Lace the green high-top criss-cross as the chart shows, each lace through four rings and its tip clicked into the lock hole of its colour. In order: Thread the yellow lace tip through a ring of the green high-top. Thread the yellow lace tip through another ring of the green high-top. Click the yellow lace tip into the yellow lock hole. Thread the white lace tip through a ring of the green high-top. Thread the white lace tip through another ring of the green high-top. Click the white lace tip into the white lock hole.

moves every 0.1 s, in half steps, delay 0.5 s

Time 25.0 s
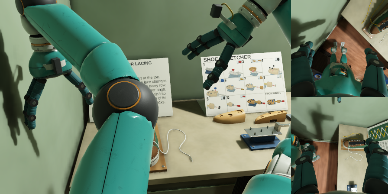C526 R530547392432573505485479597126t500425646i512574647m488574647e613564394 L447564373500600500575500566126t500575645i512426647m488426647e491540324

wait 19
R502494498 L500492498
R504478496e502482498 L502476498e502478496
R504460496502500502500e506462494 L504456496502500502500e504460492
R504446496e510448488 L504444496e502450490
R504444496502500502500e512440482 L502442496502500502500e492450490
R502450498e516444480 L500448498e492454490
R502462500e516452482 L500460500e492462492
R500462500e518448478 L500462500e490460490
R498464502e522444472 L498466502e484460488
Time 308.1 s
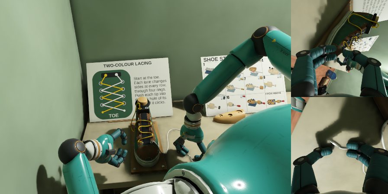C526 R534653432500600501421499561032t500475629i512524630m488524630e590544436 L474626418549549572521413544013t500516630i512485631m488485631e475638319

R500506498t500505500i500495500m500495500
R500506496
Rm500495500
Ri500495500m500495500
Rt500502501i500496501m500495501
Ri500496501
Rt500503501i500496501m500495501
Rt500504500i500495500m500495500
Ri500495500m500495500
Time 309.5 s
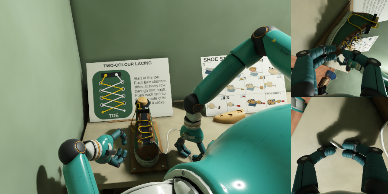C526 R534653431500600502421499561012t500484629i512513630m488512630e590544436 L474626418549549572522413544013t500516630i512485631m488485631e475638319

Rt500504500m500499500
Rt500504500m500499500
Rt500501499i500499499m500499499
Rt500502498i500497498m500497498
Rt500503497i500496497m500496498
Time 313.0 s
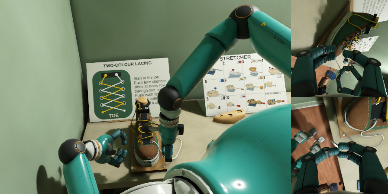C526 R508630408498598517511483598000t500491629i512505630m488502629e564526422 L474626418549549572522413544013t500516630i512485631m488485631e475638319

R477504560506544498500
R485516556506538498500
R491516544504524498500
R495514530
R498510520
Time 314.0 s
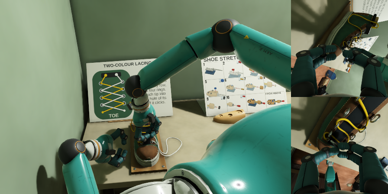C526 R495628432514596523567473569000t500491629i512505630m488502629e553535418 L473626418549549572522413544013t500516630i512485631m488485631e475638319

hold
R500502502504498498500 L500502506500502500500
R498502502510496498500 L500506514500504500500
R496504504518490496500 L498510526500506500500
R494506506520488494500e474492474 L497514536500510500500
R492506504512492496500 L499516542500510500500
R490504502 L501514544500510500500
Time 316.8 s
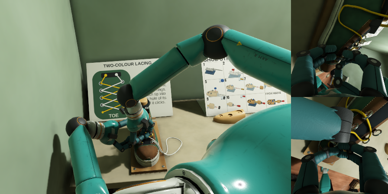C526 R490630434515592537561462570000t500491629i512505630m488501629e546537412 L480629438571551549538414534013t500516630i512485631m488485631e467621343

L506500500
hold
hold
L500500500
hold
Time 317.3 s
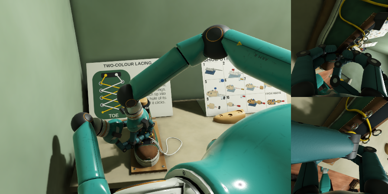C526 R490630434515592537561462570000t500491629i512505630m488501629e546537412 L484629437568557547544418537013t500516630i512485631m488485631e468622343

hold
L504500500t500495500i500505500m500505500
L506500500
Li500505500m500505500
Lt500497501i500505500m500505500
Lt500497501i500505500m500505500
Lt500497500i500505499m500506499
Lt500496500i500506499m500500499
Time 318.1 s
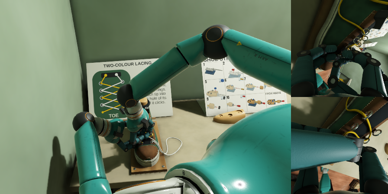C526 R490630434515592537561462570000t500491629i512505630m488501629e546537412 L484629437568557547543418537007t500512629i512488631m488488631e468622343

L504502500t500496500i500505500
Lt500501500i500505500
Lt500499499i500501499m500505499
Lt500497497i500503497m500508497
R498498502502500500500 Lt500494496i500504496m500509496
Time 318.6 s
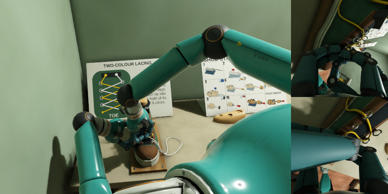C526 R490630434515592537561462570000t500491628i512505630m488501629e546537412 L484629437568557547543418537000t500509629i512495630m488493631e468622343

Li500504497
Lt500495497
hold
Rt500502499
Rt500500499i500500499m500503501
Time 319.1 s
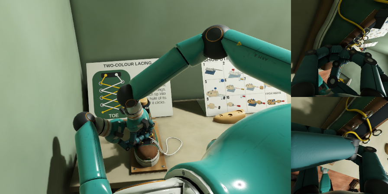C526 R490630434515592537561462570000t500491629i512505630m488501629e546537412 L485629437568557546544418537000t500507628i512498629m488493631e468622343

Rt500496500i500505500m500509501
Rt500494501i500509500m500512501
Rt500493501i500509501m500510501
Rt500493502
Rt500494502
hold
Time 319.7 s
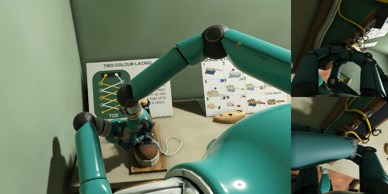C526 R490630434515591537561461570000t500491628i512506630m488504630e546537412 L485629437568557546544418537000t500506628i512499629m488493631e468622343

hold
R500500500
hold
Rt500499501 L502496500
hold
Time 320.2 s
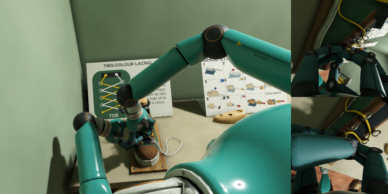C526 R490630434515592537561462570014t500483629i512514631m488514631e546537412 L485629437568557546544418537000t500506628i512499629m488493631e468622343

R502498498 L500498502
R504494496t500500501 L496500502
R508488494500498500500 L488502502
R516480492498494498500t500502500 L482504500t500496498i500502499m500506497
R526470490496484496500t500501499 L474506498498500504500t500498500i500501500m500504498
R536466491494472494500t500501499 L468506495494500510500t500499500
R540472497492460490500e544460517 L464506491486498520500m500503498
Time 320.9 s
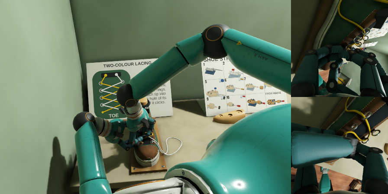C526 R490629433515592537561462570014t500483630i512514631m488514631e546536412 L484629437568557546544418537000t500506628i512499629m488494631e468622343

R538482503492450488500e544470519 L464508491480496526500i500501499
R534488507490446488500e546480523 L462508491480496530500
R530488507490444488500 L464506493479498532500
R528492506490444486500 L468508491478498530500
R526492506490446486500 L468508491478496530500
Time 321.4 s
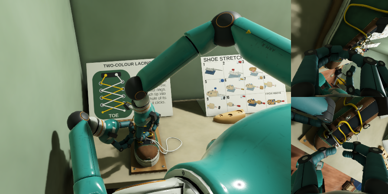C526 R498622432511592537542462582013t500484630i512514631m488514631e554527415 L477631436563565543550424542000t500507629i512498630m488494631e463619344

R522494504490446488500 L468512491478496530500
R520494500490444488500e534498515 L468514493478498530500
R518496498490444486500e530498512 L466520493477498532500
R518496500490444486500e530502512 L462524491477496532500
R518498498490444488500e530506514 L460530491478496530500
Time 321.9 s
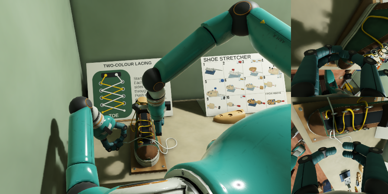C526 R506619433505594532490468594013t500484630i512514631m488514631e567524421 L467634433540587529566451557000t500507629i512498630m488494631e458611348

R518494498490444488500e530500510 L460528493480498528500
R518500498490444486500 L462538489484498522500
R516494498490446488500 L464534491492500514500
R516496498490446488500 L472534492496500508500
R516496498490450488500 L482530494
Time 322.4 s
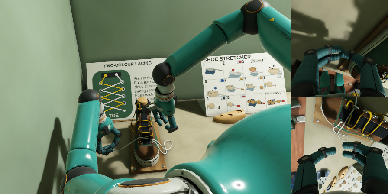C526 R511617433501597525439480577013t500484630i512514631m488514631e576524425 L456639431512599510573485566000t500507629i512498630m488494631e457603353

R512498498494464492500 L488522498t500497498m500502500
R506498500496476494500 L492514500
R504500500
hold
R500500500500500500500 L500500500
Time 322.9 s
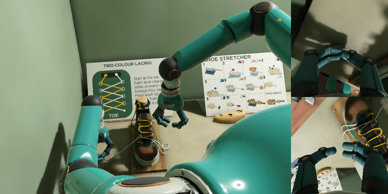C526 R516617432502599516407496538013t500484630i512514631m488514631e582526429 L448649428500600501574499568000t500507629i512498630m488495630e457603354

hold
hold
hold
Lt500499500i500501500m500501500
Lt500501500i500499500m500499500
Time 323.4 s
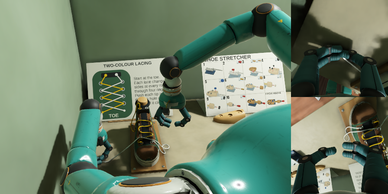C526 R517617432503599515404499527013t500484630i512514631m488514631e583527429 L446651428500600501574499568000t500507629i512498630m488495631e457603353

Lt500502500i500498500m500498500
Lt500504500i500496500m500496500
Lt500505500i500495500m500495500
Lt500512500i500486500m500488500
Lt500515500i500483500m500484500
Lt500511500i500485501m500487500
Lt500506500
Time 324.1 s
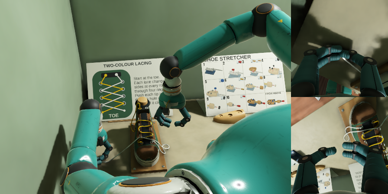C526 R517617432503599515404499528013t500484630i512514631m488514631e583527429 L446651428500600501574499568000t500508629i512497630m488494631e457603353

hold
Lt500501501i500498500
Lt500501500
hold
hold
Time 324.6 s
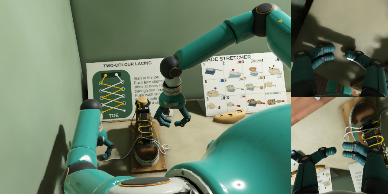C526 R517617432503599515404499528013t500484630i512514631m488514631e583527429 L446651428500600501574499568028t500524629i512479630m488478631e457603353

hold
R500498500500498500500 L500498500
R500500500498488500500 L500490500
R502502498498474498500e504500500 L500482500500504500500
R504504498496454496500 L504472500500526498500
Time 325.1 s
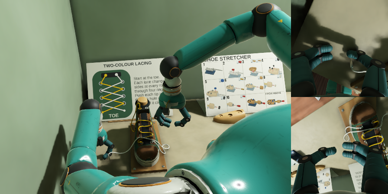C526 R517617432503599515404499528013t500484630i512514631m488514631e583527429 L446651428500600501574499568032t500525629i512476631m488476631e457603353

R504502498492434494500 L508466498500552498500
R506504498490424492500e514514510 L510476498498578500500
R506502496492420494500 L510482500498598500500
R504502496494420496500 L510486500500604498500
R502502496498418498500e514512506 L510488500500604498500
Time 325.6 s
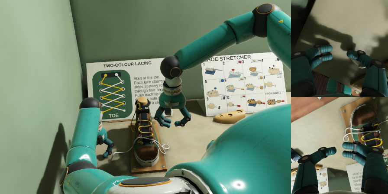C526 R517617432502599514401500513013t500484630i512514631m488514631e584527429 L447648428500600502576499564032t500525629i512476631m488476631e456601354

R504506494498418500500 L510494498498606498500
R502506496500418502500 L510496500500606498500
R502508496502418504500e520510506 L510500500500606498500
R500506494506420506500e522506504 L510500498500606500500
R500506494512422510500 L510500498500604498500
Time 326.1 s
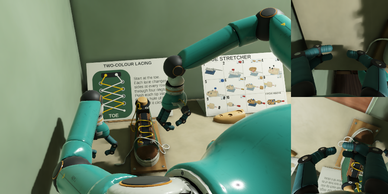C526 R518617431500600508418505443013t500484630i512514631m488514631e589532432 L449642428501600501599499486032t500525629i512476631m488476631e452598354

R500508494520422514500 L512500500498604498500
R500508496526424520500e542504503 L512502500498606498500
R498508496530428524500e548504501 L512500500500606498500
R498508494534432527500 L512498498500606498500
R500510492539438531500 L512498498500606498500
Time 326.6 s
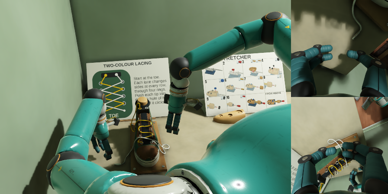C526 R518619429491599508482506402013t500484630i512514631m488514631e595535434 L452641428501600500541500409032t500525629i512476631m488476631e450594353

R500514494543446533500e566562509 L510502498500602498500
R498510494547454533500e572598509 L510500500500596500500
R498508498551464535500e570608503 L510500500500594500500
R498506500551470537500e562594493 L510498500500594498500
R498506498541476531500 L510506498500596498500
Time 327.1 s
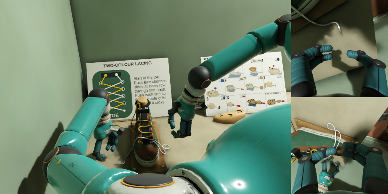C526 R517621428461590519544536418013t500484629i512514631m488514631e608538435 L456641427500600499444499417032t500525629i512476631m488476631e448591354

R498502498532482523500 L510504500500600498500
R500504498520490514500 L510506498500602498500
R500502500508496506500 L510506498502600498500
L508504498502582498500
L506502500500556500500
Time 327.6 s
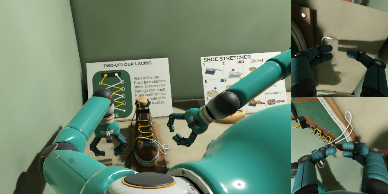C526 R516624427427561532550579464013t500484629i512514631m488514631e625562435 L459642427499600499400499495032t500525629i512476631m488476631e447588354

L504500500500532500500
L502500500500514500500
hold
hold
hold
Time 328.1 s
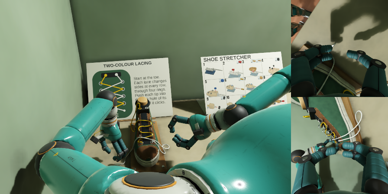C526 R516623426420550533545586477013t500484629i512514631m488514631e628567434 L461643427500600501432499573032t500525629i512476631m488476631e446587353

hold
L506502498500504500500t500494500i500505500m500505500
L512506494500510500500
L522510490500518500500i500505500m500505500
L528512488500522500500t500501500i500501500m500501500e496504496
L530518489500522498500t500499499i500502499m500502499e498506498
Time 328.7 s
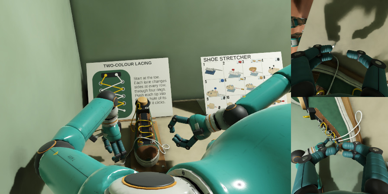C526 R516624427420550533545586477013t500484629i512514631m488514631e628567434 L461643427500600501439499580032t500525629i512476631m488476631e446587353

L526524490500518498500t500502500i500501500m500501500
L514524494500510500500t500498499i500503499m500503499
L504524498t500499501i500500501m500501500
L500518500t500498500i500501500m500501500
L500512500t500499501i500499501m500499501
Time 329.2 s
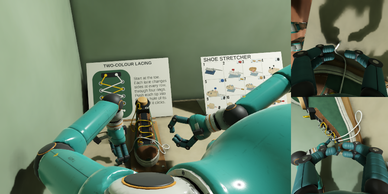C526 R516624426420550533545586477013t500484629i512514631m488514631e628567434 L468646425500600501453499588022t500521629i512481630m488481631e445588352

Lm500499500
hold
hold
hold
Lm500499501
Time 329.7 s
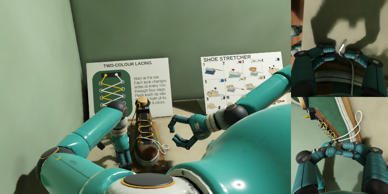C526 R516623427420550533544587477013t500484629i512514631m488514631e628567434 L469651424500600501457499590019t500519629i512483630m488483630e446591352

hold
hold
L500506500i500499501
L500508500
Lt500501501m500498501
Li500499501
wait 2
Lt500496501i500504501m500504501
R500500502 Lt500495500
Li500505500m500505500
Lt500497500i500505500m500505500
Lt500497500i500505500m500505500
hold
Lt500497501i500504501m500504501
Lt500497501i500504501m500504501
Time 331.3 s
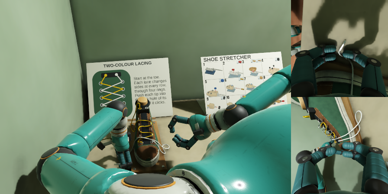C526 R516624427420550533545586477013t500484629i512514631m488514631e628567434 L469651424500600501457499590012t500514629i512486630m488486630e446591352

Lt500497501i500504501m500504501
Lt500496501i500504501m500504501
Lt500496500i500504500m500504500
L498508498t500501500i500499500m500505500
Lt500500499i500501500m500501500
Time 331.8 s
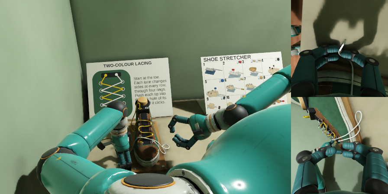C526 R516624427420550533544586477013t500484629i512514631m488514631e628567434 L469651424500600502457499590001t500510629i512492630m488492630e446591352

Lt500498499i500503499m500501499
Lt500495498i500504499m500501499
Li500505498m500502498
hold
hold
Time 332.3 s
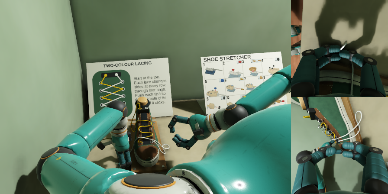C526 R516624427420550533545586477013t500484629i512514631m488514631e628567434 L470651424500600502457499590000t500509629i512494630m488498630e446591352

L498502498m500502499
L498494498
L498480500
L500470502
L500474500t500495497
L500484498
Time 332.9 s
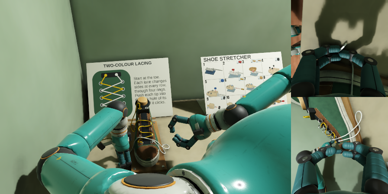C526 R516624427420550533545586477013t500484629i512514631m488514631e628567434 L469651424500600501457499590000t500508629i512494630m488498629e446591352

L500492500t500496498i500504498
Lt500497499i500503499m500501500
hold
hold
hold
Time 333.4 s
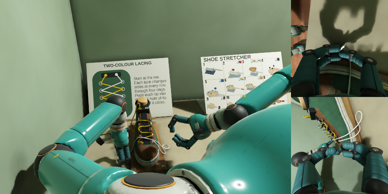C526 R516623427420550533544587477013t500484629i512514631m488514631e628567434 L469645424500600501457499590000t500507629i512494631m488498630e445588352

L498504500
L496510500
L492516498
L488520498
L488522498
L494524498
